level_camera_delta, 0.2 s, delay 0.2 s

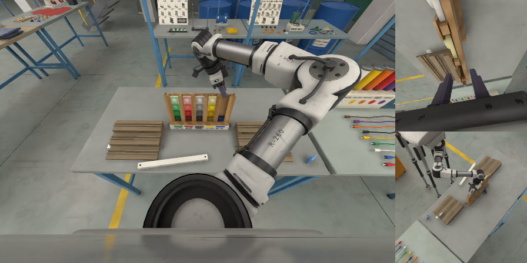R 124 393 509, 47 88 -1, 2 0 100, 36. Base. Head 0 54. Camera 644, 0 81 58, 100 0 0

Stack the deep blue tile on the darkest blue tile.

R477471510500509500500 B500500500
